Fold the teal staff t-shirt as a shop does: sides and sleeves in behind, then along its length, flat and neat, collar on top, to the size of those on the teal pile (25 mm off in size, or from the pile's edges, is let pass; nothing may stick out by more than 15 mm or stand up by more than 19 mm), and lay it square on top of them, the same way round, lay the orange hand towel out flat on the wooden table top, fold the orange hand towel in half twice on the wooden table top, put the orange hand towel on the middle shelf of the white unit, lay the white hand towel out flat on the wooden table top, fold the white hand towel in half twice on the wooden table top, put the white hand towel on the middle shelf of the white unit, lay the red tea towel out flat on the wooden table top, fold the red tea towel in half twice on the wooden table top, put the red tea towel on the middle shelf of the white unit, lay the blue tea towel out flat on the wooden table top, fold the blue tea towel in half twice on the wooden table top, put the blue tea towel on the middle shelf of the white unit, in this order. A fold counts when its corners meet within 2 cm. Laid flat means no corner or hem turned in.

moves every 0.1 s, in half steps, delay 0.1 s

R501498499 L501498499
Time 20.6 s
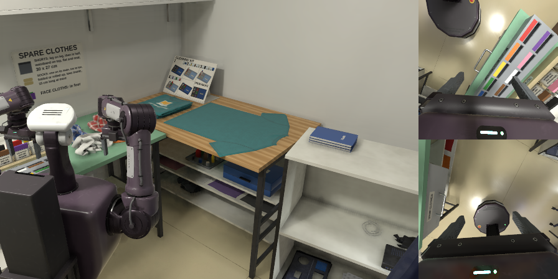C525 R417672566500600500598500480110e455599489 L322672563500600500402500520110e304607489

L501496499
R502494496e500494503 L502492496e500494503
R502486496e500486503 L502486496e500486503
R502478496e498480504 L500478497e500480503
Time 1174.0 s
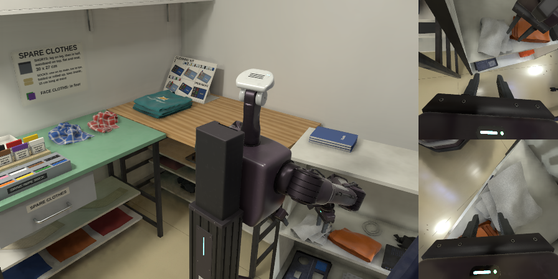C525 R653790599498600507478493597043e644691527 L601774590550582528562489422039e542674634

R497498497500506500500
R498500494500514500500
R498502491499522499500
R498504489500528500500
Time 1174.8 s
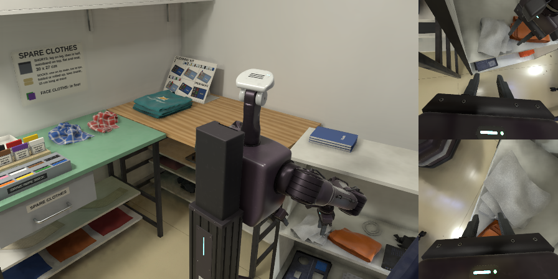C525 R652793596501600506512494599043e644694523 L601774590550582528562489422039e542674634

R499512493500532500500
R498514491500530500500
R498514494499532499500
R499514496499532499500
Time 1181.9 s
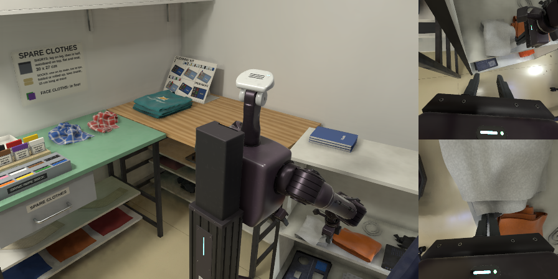C525 R663804591511599512564484575005e643701517 L601774590550582528562489422039e542674634

R494496490500500500522
R495492491
R498490494500500500514
R500484494
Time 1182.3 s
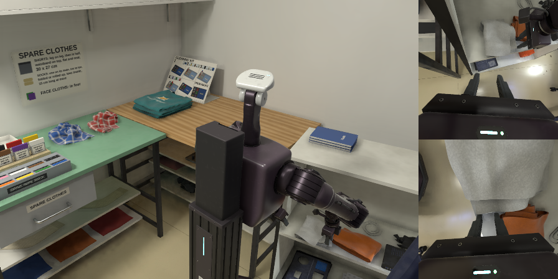C525 R663803590510599512564484575033e644701515 L601774590550582528562489422039e542674634

R499480493500498500500
R499478496499490501500
R499478499496480501504
R496478501496474501500
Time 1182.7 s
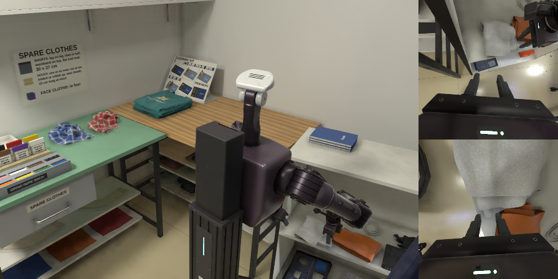C525 R663798589509599512556486582037e646699513 L602774590550582528562489422039e542674634

R494480502494472502500
R494478505494472502500
R491480505494470502500
R491480505494470502500
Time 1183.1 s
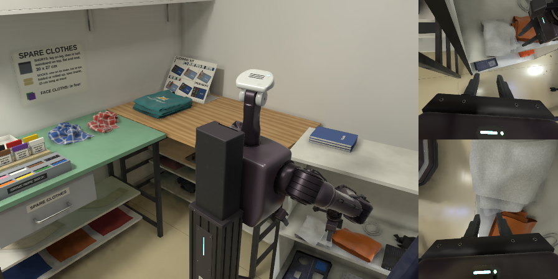C525 R662795590505599509539490592037e647696516 L602774590550582528562489422039e542674634

R491480508494472502503
R491482508497478503500
R491488505499484501500
hold
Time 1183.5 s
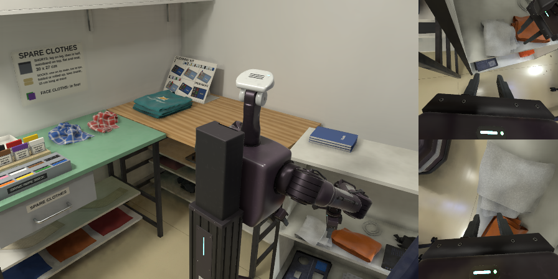C525 R660791592502600507522493597040e647693519 L601774590550582528562489422039e542674634

R497496500500498500500
hold
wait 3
R496498501499492499500
R493498504499484499500
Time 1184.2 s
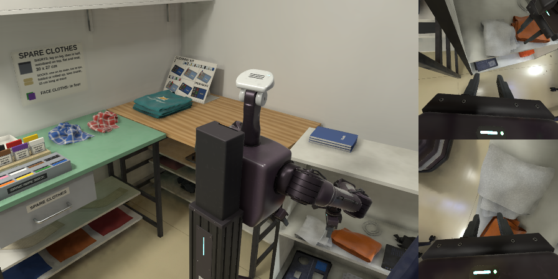C525 R660791592502600507519493598040e647693520 L602774590550582528562489422039e542674634

R490498506500478497500
R488500508502472496500
R488500508502470496500
R488500508500468497500
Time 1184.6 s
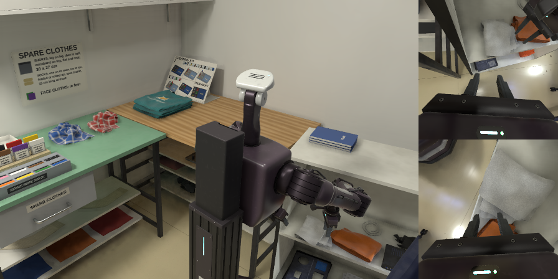C525 R658792593503600508502492600040e647692521 L601774590550582528562489422039e542674634

R488500508500468497500
R488502508500470497500
R490502506499470496500
R491502505500468494500
